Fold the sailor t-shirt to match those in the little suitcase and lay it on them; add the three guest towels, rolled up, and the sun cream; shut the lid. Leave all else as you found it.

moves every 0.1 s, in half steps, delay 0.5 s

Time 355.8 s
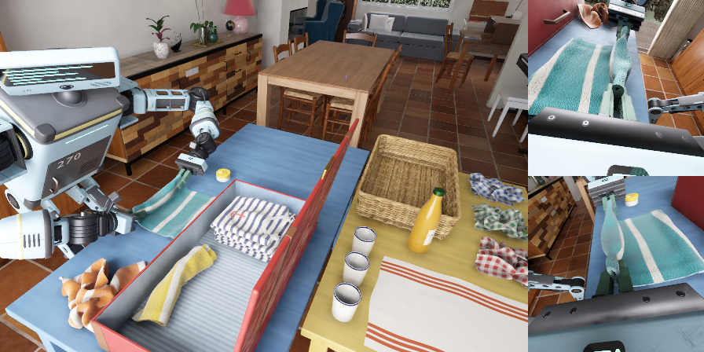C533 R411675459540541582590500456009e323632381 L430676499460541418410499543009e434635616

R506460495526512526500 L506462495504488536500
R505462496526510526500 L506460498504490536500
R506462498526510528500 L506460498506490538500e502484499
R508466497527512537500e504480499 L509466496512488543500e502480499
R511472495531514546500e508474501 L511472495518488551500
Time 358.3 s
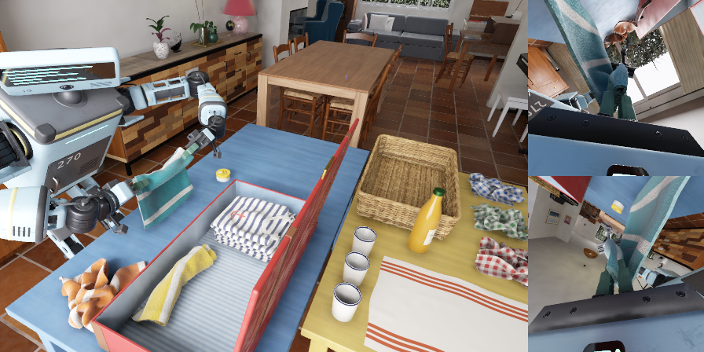C533 R420643455544514589428564526009e327611383 L440643494457515411565436458008e436615612

R500506497526510560500e500500500 L503506500531490556500
R500504497526510560500e500500500 L503506500530490558500e502504499
R500504497528510559500e496502498 L501506502530490558500
R500504497528512559500 L502504503530488558500e500502500
R499506498526512560500e501498502 L501504502532488558500e502504499
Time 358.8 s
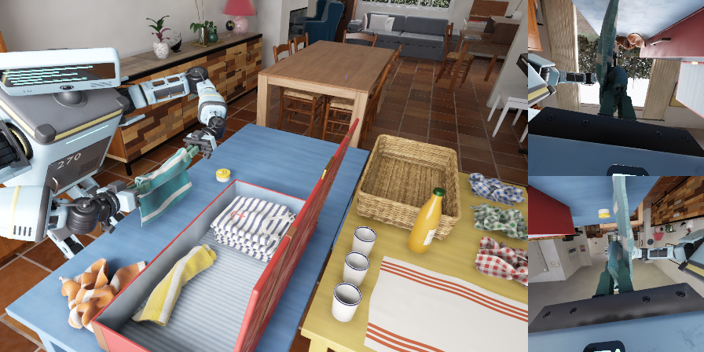C533 R421644455544515589410502544009e328609384 L440645494457516411590499457008e436610610

R500506500526510560500e500504500 L501504502532488558500e501504502
R500506497528510559500 L503506500530488558500
R500504497527510554500e503498500 L503506500527490554500e500502497
R500502500516506535500 L500502500518494534500
hold
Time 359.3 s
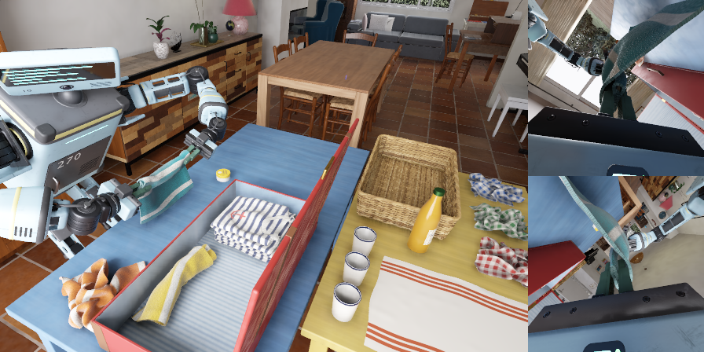C533 R421645454544516588427449545009e328609384 L440646494457516411581550470008e436610610

hold
R499500498501500502500
hold
hold
L501500502501500502500
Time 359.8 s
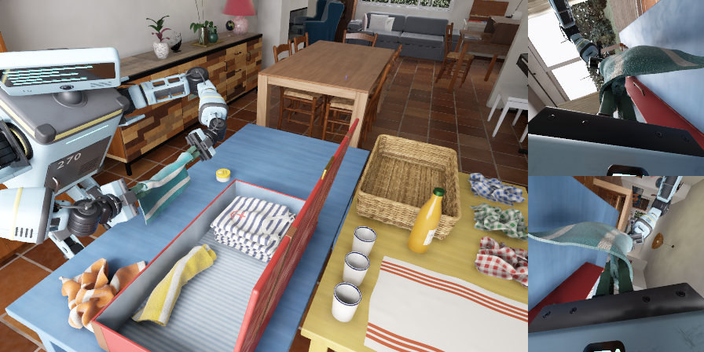C533 R421646454543517588463414534009e329609384 L441647494457517411550587493008e436611609

hold
hold
hold
hold
hold
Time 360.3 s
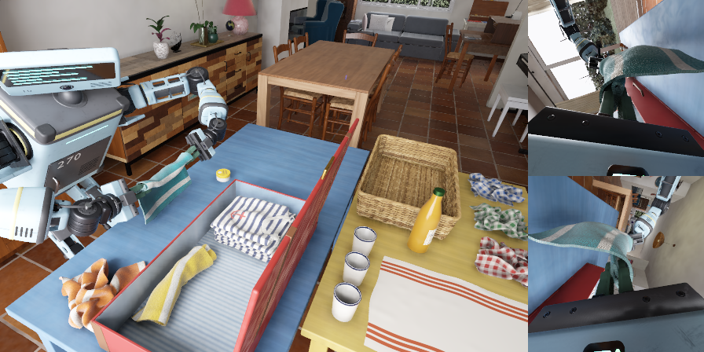C533 R421646454543517589464413534009e329609384 L441647494457517411549587493008e436611609

hold
hold
hold
hold
hold
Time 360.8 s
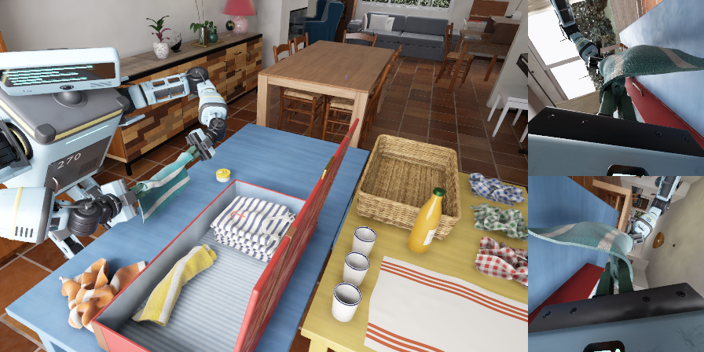C533 R421646454543517589464413534009e329609384 L441647494457518411549587494008e436611609

hold
hold
hold
hold
hold
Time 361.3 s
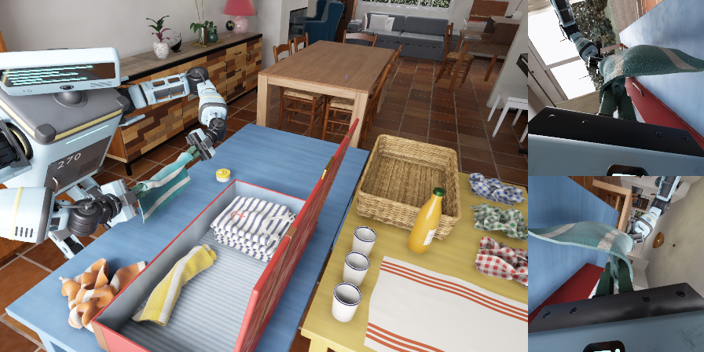C533 R421646454543517589464413534009e329609384 L441647494457518411549587494008e436611609

hold
hold
hold
hold
R498502501501502502500 L498500501
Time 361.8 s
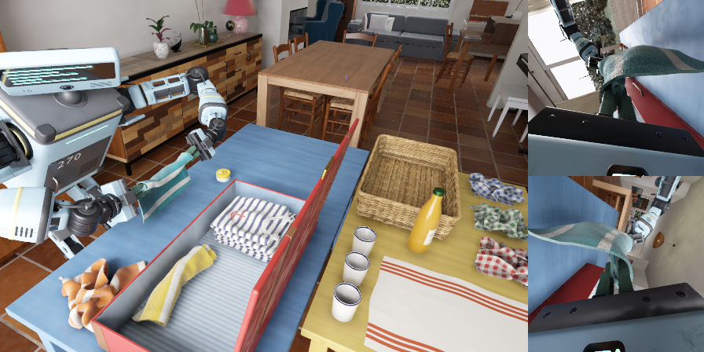C533 R421646454543517589464413534009e329609384 L441647494457518411549587494008e436611609

R492502503507508510500 L492502506503494510500
R485504506513516518500 L485504511505486521500
R480504507517518520500 L482504513506482525500
R480504510517518520500 L481504511503482525500
R481504509519518519500 L483504510503482525500
R481504509519518519500 L483504510503482525500
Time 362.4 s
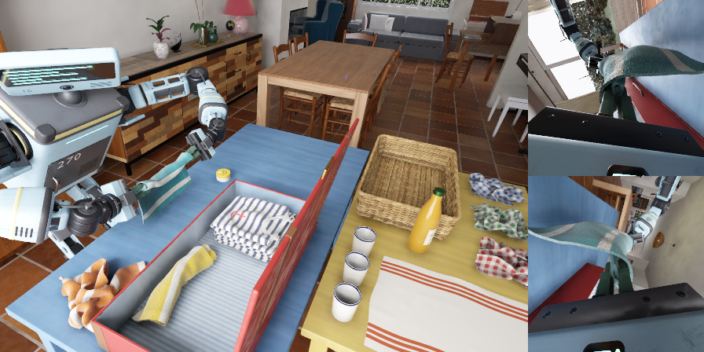C533 R421646454544517588464413534009e329609384 L441647494457518411549587494008e436611609

R481504509517518517500 L481504509503484525500
R481504509519516516500 L481504509502484526500
R481506509521516515500 L483504510499482526500
R483504510521518515500 L483504510500482524500
R490500507520520517500 L489502505500482524500
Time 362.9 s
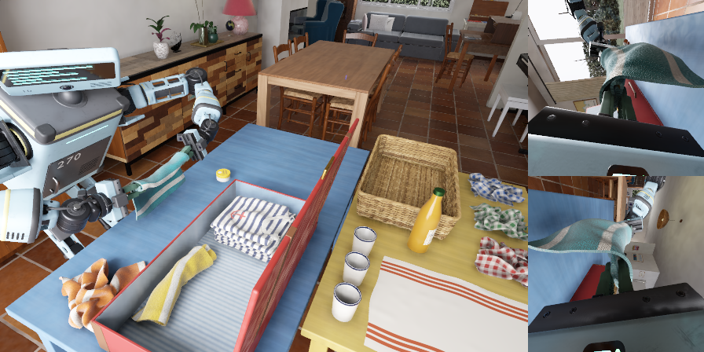C533 R416648457556512582486404523009e319614381 L436648497470512406528596504008e432615619

R497500502519522516500 L496500501500478524500
R500500500515518514500 L500500500503480520500
R499500498510512510500 L500500500502488513500
R500498500508508507500 L500498500499492508500
R501500502508508504500 L502500499499492508500
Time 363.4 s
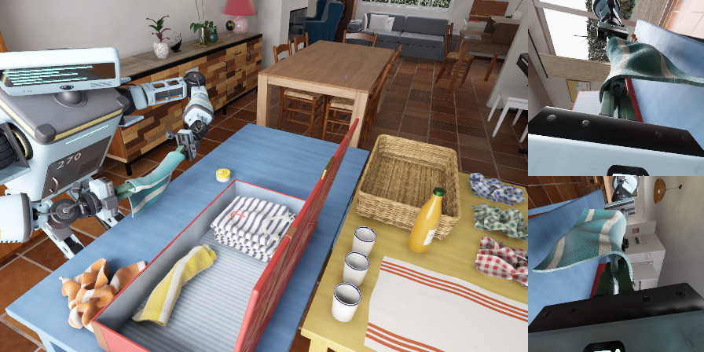C533 R411649459568507573503400507009e311624379 L431650500483508402504600507008e428623626

R500500500508508504500e484566512 L500500500500492510500
R499500498508508504500 L499498498499494508500
R499498498506508505500 L500500500500492507500
R500498497508508511500 L501500502505492511500e484554505
R503498498508510521500 L502500503513492518500
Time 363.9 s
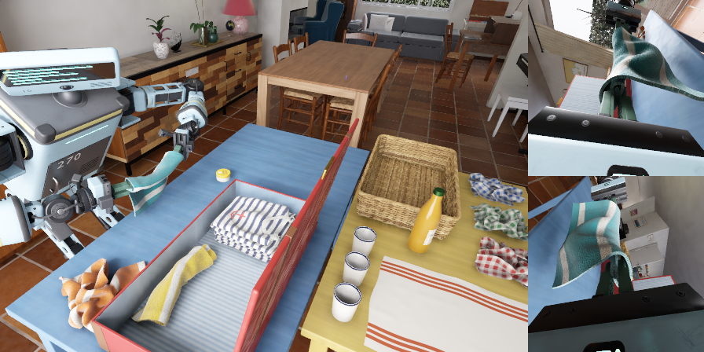C533 R411649459576507565513401496009e306639380 L431650499496507400489599507008e425632629

R502500499507510527500 L501498502517490523500
R499500498507512530500 L503498500519488526500
R499502498508504529500 L503500500517494523500
R500502500509492523500e512480493 L501502502511506519500
R500500500510486517500 L501502502507514520500
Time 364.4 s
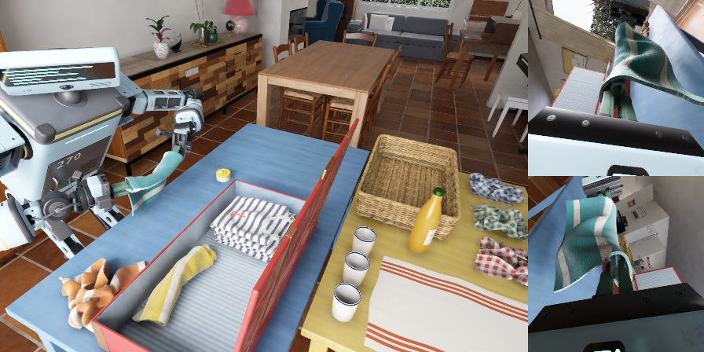C533 R411649459580510559520403489009e304651383 L430650499502510401480597510008e422643630

R500500500512484516500 L503500500506516518500
R502500499510484517500 L500498500506516518500
R500500500510484517500 L500498500507518520500
R498498501511482515500 L500500500507518517500
R500500500511484515500 L498500501505516516500
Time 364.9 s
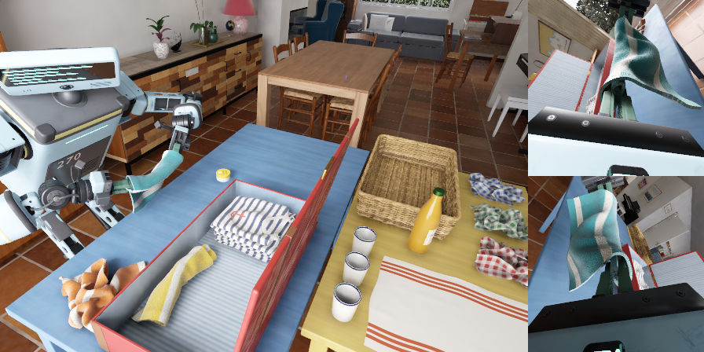C533 R411649459578523558540410482009e307650383 L431650499502524403462590521008e423643629

R500500500511486515500 L497500500505514516500
R498498501509486513500 L500500500505514516500
R498500501509484513500 L500500500506514515500
R500500500508484514500 L500500500506514515500
R500500500509486516500 L500500500506514515500
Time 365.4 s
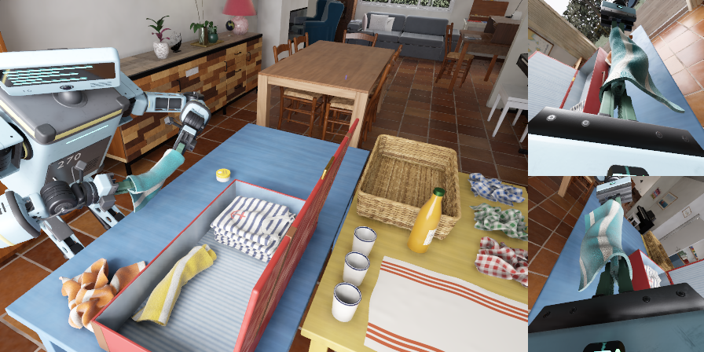C533 R411649459563527573556419481009e311649382 L431650499481528406451581534008e426644625

R500500500508486514500 L500500500508514514500
R502502499509492519500e518496501 L502500499510508517500
R505502496512500526500 L506502498513500525500
R508504494512508531500 L508504497517494530500
R509504496514510532500 L509504496518490531500
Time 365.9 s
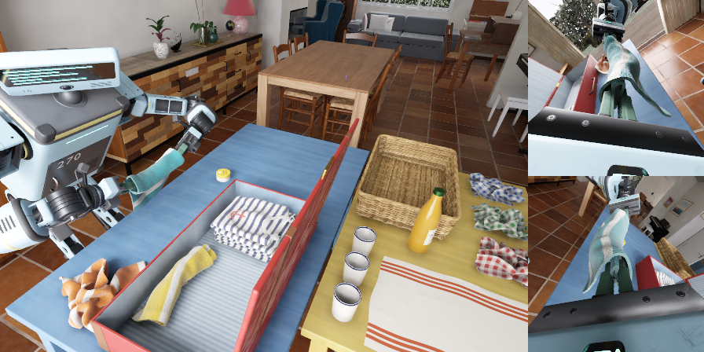C533 R411649459549528583568429483009e316652384 L431650499465528411445571544008e428648621

R509504496514510532500 L509504496517488530500
R509504496514510532500 L509504496517488530500
R509502496514512532500 L509504496517490530500
R509504496514512532500 L509502496517490530500
R508504494514510532500 L509502496517490530500
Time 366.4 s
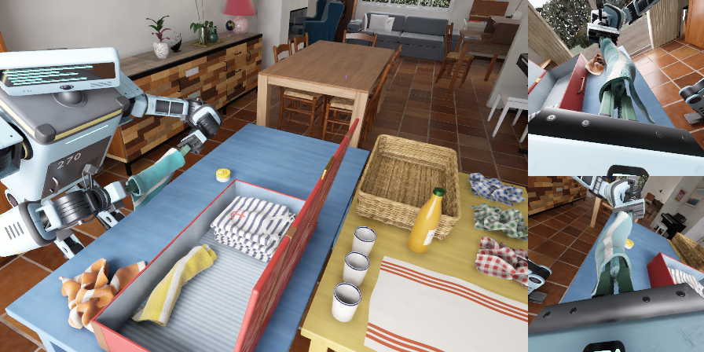C533 R412649458542528586581447478009e319651384 L432650499457529414433553551008e431647617

R508504497514510532500 L509504496517490530500e506486495
R508502497514512532500 L508504494518488531500
R509502496514512532500 L508502497517488530500
R508504494515510531500 L508502497517490530500
R509504496515510531500 L509504496517490530500
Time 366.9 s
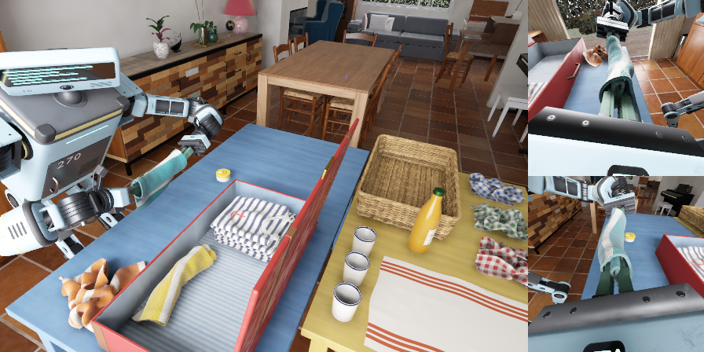C533 R415650457542530586590476464009e321649384 L434651498458530414417524550008e432646616

R509504496514512532500e505482496 L508504494517488530500
R509502496514512532500 L508502494517488530500
R508502494514512532500 L509504496517488530500
R509504496514512532500 L509504496517488530500
R509504496514512532500 L509504496517490530500
